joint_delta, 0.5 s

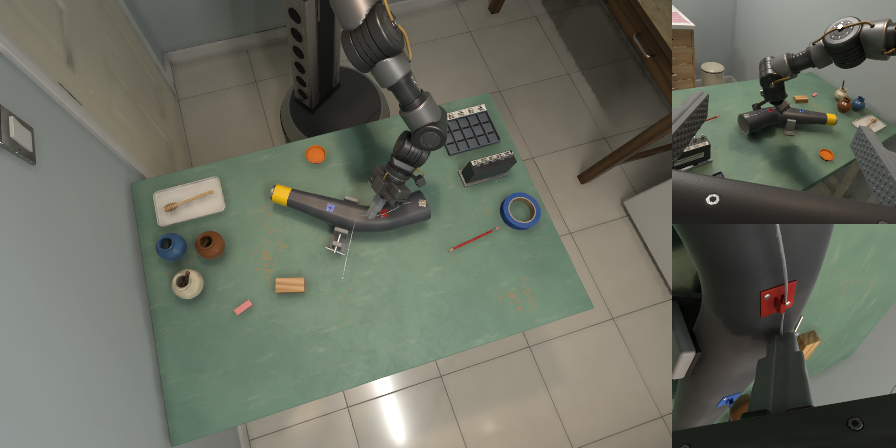R joints 68 24 -125 39 -64 -23 -124, 572 -560 106, 4 -70 -72, 88 -31 35, 0. L joints 42 50 -41 140 -34 -9 -102, 419 69 503, 29 -95 -14, -96 -29 -2, 110. Torso joints 933. Camera 697 -897 1089, -17 24 -95, 77 64 2

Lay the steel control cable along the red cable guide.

R509522507542505491515500
